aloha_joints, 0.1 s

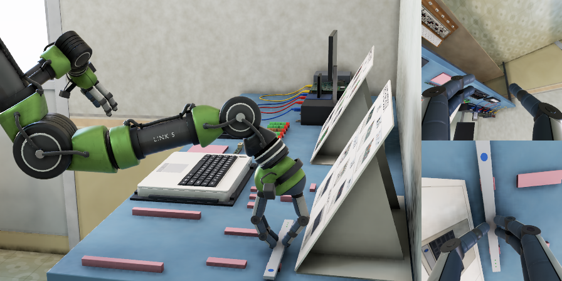R joints 15 20 83 -11 -65 -163, 631 -387 29, 0 0 -100, -86 51 0, 7, tips 0 -12 146, 12 12 147, -12 12 147. L joints 15 -14 134 -48 -90 -84, 415 418 137, 49 28 -83, -40 91 8, 59, tips 0 39 146, 12 -37 147, -12 -37 147. Torso joints 630. Base. Camera 222 -1399 503, 26 93 -26, 96 -28 -3
[0.269, -0.242, 2.336, -0.840, -1.579, -1.470, 0.47, 0.000, 0.039, 0.146, 0.012, -0.037, 0.147, -0.012, -0.037, 0.147, 0.260, 0.349, 1.453, -0.193, -1.129, -2.846, 0.05, 0.000, -0.012, 0.146, 0.012, 0.012, 0.147, -0.012, 0.012, 0.147, 0.630, 0.000, 0.000, 0.000]

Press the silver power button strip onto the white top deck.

[0.268, -0.241, 2.335, -0.841, -1.580, -1.469, 0.47, 0.000, 0.040, 0.145, 0.012, -0.037, 0.147, -0.012, -0.037, 0.147, 0.260, 0.350, 1.450, -0.193, -1.127, -2.846, 0.00, 0.000, -0.007, 0.146, 0.012, 0.006, 0.147, -0.012, 0.006, 0.147, 0.629, 0.000, 0.000, 0.000]
